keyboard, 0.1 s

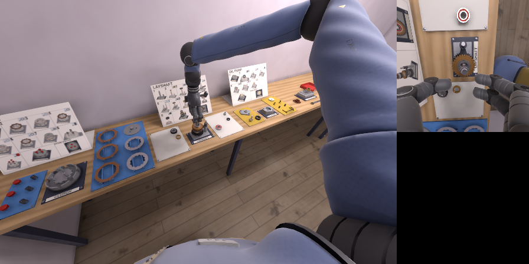R -27 517 639, 0 100 -3, 34 -2 -94, 43, tips 0 -34 158, 15 32 160, -15 31 160. Camera 1478, 0 71 71, 100 0 0

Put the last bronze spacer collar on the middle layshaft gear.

> a18 f16 s3 e5 x1
